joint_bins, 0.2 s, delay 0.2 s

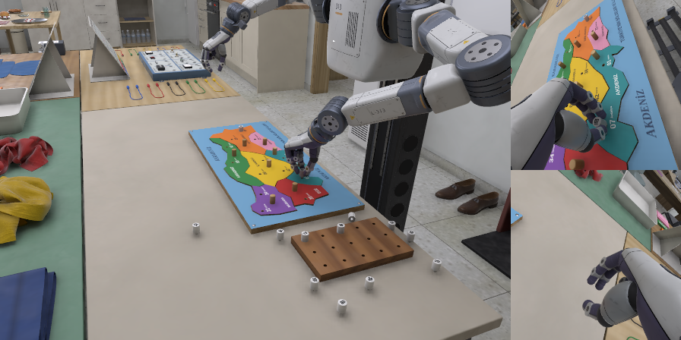R joints 68 108 -83 122 -106 40 -157, 399 -479 169, 0 0 -100, 100 0 0, 23, tips 15 28 124, 24 66 125, 6 66 125, -10 40 66, -21 40 59. L joints 74 74 -112 128 78 -28 -22, 345 196 40, -1 -3 -100, -32 95 -3, 8, tips 15 -36 124, 24 -58 125, 6 -59 125, -10 -42 56, -22 -42 51. Torso joints 699. Base. Camera 823 1079 549, -32 -83 -46, -94 35 1

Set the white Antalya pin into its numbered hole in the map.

128 128 128 128 128 128 128 61 128 128 128 128 128 128 128 128 128 128 128 128 128 128 128 128 128 128 128 128 128 128 0 128 130 129 128 127 128 128 127 129 128 128 128 128 128 128 128 128 128 128
